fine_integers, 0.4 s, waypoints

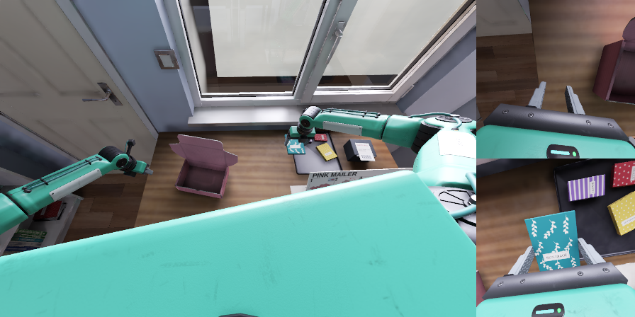R 557 -418 132, 7 -1 -100, -21 -98 0, 89. L 558 351 122, 18 -9 -98, -42 -91 0, 40. Base. Head -12 60. Camera 120 -14 865, 48 -10 -87, -21 -98 0
55678,-41780,13237,31150,-3266,1144,8945,55770,35141,12244,30093,-6634,3073,4028,0,0,0,-2105,10489

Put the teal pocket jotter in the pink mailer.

53080,-30491,14824,31011,-4561,1115,8461,55758,35120,12268,30099,-6634,3241,4028,49,3,-5,-2058,10435
